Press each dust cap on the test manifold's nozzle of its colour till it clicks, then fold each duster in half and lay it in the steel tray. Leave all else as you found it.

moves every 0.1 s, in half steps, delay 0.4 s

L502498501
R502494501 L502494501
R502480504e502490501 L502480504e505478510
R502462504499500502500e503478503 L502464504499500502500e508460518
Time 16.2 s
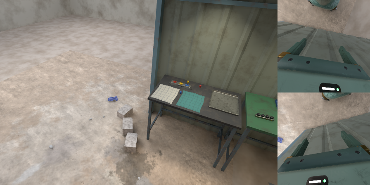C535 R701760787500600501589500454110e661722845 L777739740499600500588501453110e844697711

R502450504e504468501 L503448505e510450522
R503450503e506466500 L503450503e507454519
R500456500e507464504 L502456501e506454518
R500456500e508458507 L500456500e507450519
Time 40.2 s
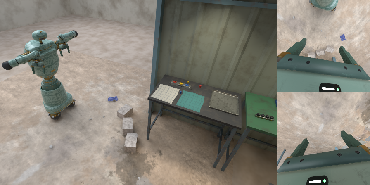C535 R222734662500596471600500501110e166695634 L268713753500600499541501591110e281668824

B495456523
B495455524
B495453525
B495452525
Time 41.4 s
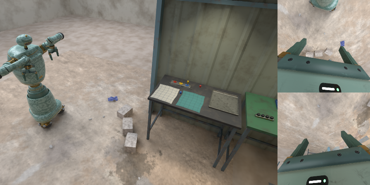C535 R220734623507596472598500522110e172695584 L246713722500600499521501598110e243668794

B494440532
B494440532
B494439532
B494438532
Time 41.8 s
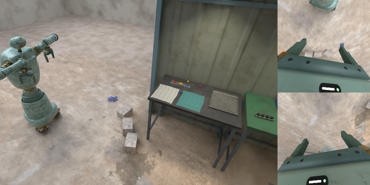C535 R222734607509596472595500531110e177695564 L239713708500600499512501599110e230668780

B494438532
B494437533
B494437534
B494437534
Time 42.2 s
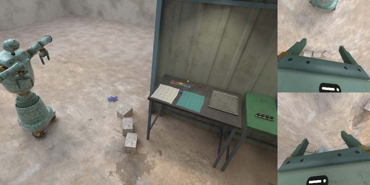C535 R226734591512596473592500539110e185695543 L233713692500600499502501600110e217668763

B493437533
B493436533
B494436533
B494437533
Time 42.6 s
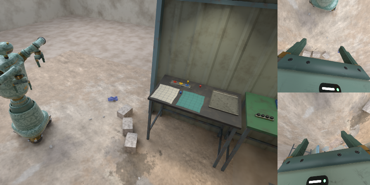C535 R231734574514596474588500548110e195695523 L229713676500600499493501600110e206668745

B494437533
B494437533
B494437533
B494438533
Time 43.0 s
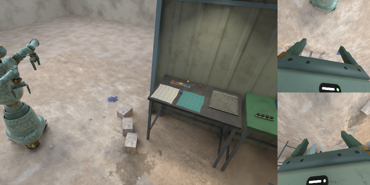C535 R237734557517596476583500556110e207695503 L225713658500600499483501599110e196668725

B494439532
B494439532
B494440531
B494441531
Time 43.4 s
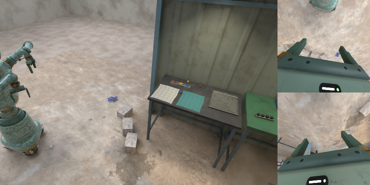C535 R246734542519596478577500564110e220695485 L224713641500600499474501597110e189668705

B494442530
B494443530
B494445530
B494446529
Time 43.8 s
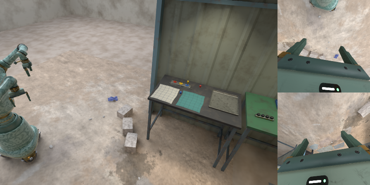C535 R255734528521596479571500571110e235695469 L224713625500600499465501594110e183668685

B495447528
B495448527
B495449527
B495451526
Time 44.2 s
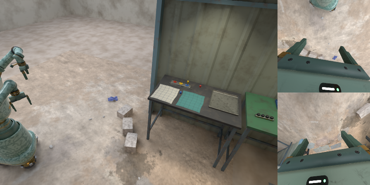C535 R264734516522596481565500576110e249695455 L225713610500600499457501590110e179668666

B495453525
B495454524
B495456523
B495458522
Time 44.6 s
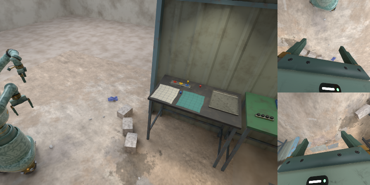C535 R274734505524596483558500581110e264695444 L228713596500600500450501587110e178668649

B496460521
B496462520
B496463519
B496465518
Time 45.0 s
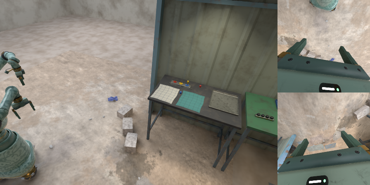C535 R283734497525596485553500585110e277695435 L231713585500600500445501583110e177668634

B496468517
B496470516
B497472515
B497474514
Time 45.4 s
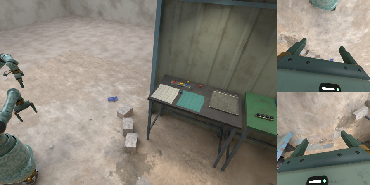C535 R291734490526596486548500588110e289695428 L234713575501600500440501580110e178668621

B497477512
B498479511
B498481510
B498484509
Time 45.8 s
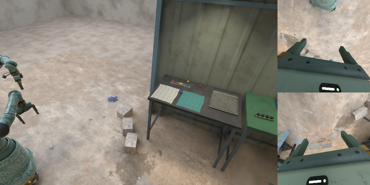C535 R298734486526596487544500590110e298695423 L237713568501600500437501577110e178668611

B498486507
B499488506
B499491505
B499494503
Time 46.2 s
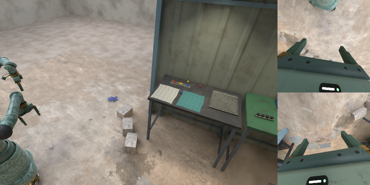C535 R302734483527596488541500591110e304695420 L239713563500600500434501575110e179668605

B499496502
hold
hold
hold
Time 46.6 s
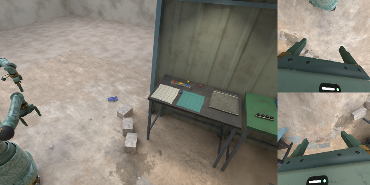C535 R304734481527596488540500592110e307695419 L240713561500600500433501574110e180668601

hold
hold
B501499500
B502497500
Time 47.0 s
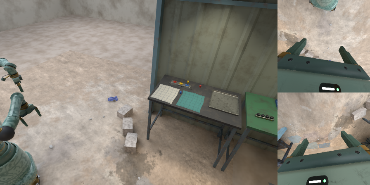C535 R304734481527596488540500592110e307695419 L240713560501600500433501574110e180668601

B503496500
B504496500
B504495499
B505494499
B506492499
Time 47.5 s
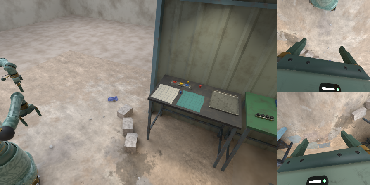C535 R305734481527596488540500592110e308695419 L241713560501600500433501574110e181668601

B507492500
B508491499
B508490499
B509488499
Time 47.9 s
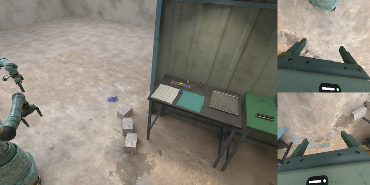C535 R308734480527596488540500592110e311695418 L244713560501600500433501574110e184668600

B510488499
B511487499
B512486499
B513485499
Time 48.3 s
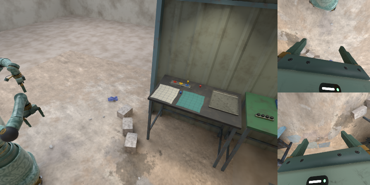C535 R313734480527596488540500592110e317695417 L249713559501600499433501575110e190668599

B513484498
B514483498
B514482499
B515481499
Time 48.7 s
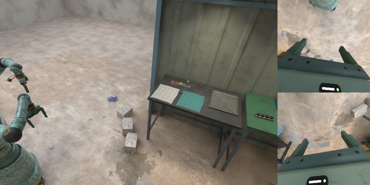C535 R320734478527596488541500591110e324695415 L257713558501600500434501575110e198668598

B516481498
B517480498
B518479498
B518478499
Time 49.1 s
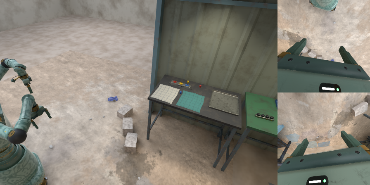C535 R329734476527596488541500591110e333695413 L266713556501600500434501575110e208668597

B519477498
B519476498
B520475498
B521475498
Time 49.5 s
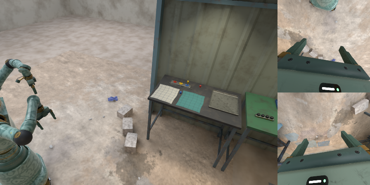C535 R340734474527596488541500591110e344695411 L278713554501600500434501575110e219668595

B522474498
B522474498
B522473498
B523472497
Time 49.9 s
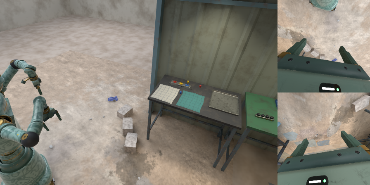C535 R353734471527596488542500591110e356695408 L291713551501600500435501576110e233668593

B523471497
B524471497
B525470498
B525469498
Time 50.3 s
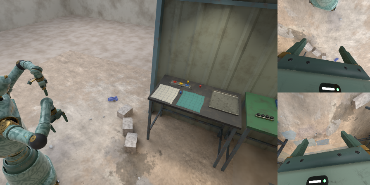C535 R367734468526596488542500591110e370695405 L305713549501600500435501576110e248668591

B525469497
B526468497
B527468497
B527467498
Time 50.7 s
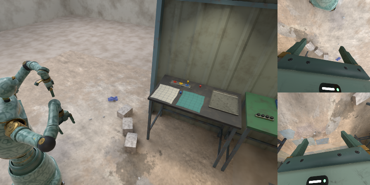C535 R383734464526596488543500590110e386695401 L322713545501600500436501577110e265668588

B527467497
B528466497
B528466497
B528466497
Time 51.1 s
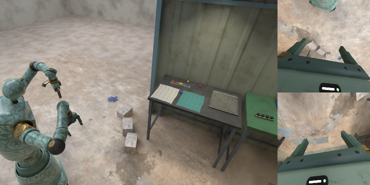C535 R400734460526596487544500590110e402695397 L339713542501600500436501577110e283668585

B529466497
B529465497
B529464497
B529464497
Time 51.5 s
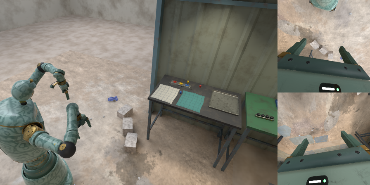C535 R418734455526596487545500589110e420695392 L358713538501600500437501578110e302668581

B530464497
B530464497
B530463497
B530463497
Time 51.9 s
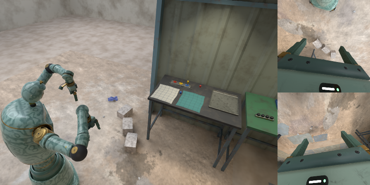C535 R436734451526596487545500589110e438695387 L377713533501600500438501578110e322668577

B530463497
B531463497
B531463497
B531463497
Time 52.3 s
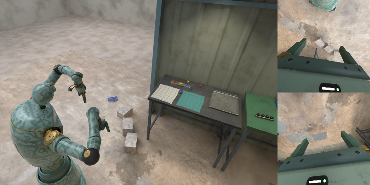C535 R455734446526596487546500589110e456695382 L397713529501600499438501579110e342668573

B530462496
B531462497
B531463497
B531463497
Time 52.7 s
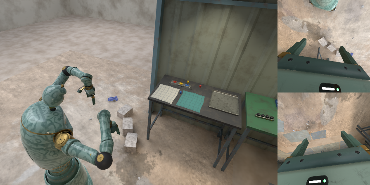C535 R475734440526596486547500588110e475695377 L417713524500600499439501579110e363668569

B530463496
B530463497
B531463497
B531463497
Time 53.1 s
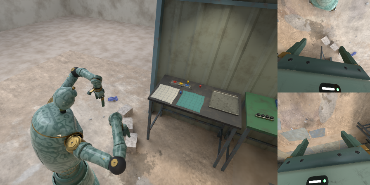C535 R494734434526596486548500588110e494695371 L438713519501600500440501580110e384668564

B530463497
B530463497
B530463497
B530464497
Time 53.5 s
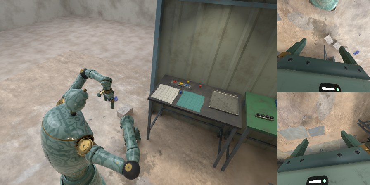C535 R514734429526596486549500587110e513695366 L458713514501600500441501581110e404668559

B530464497
B529465497
B528465497
B529465497
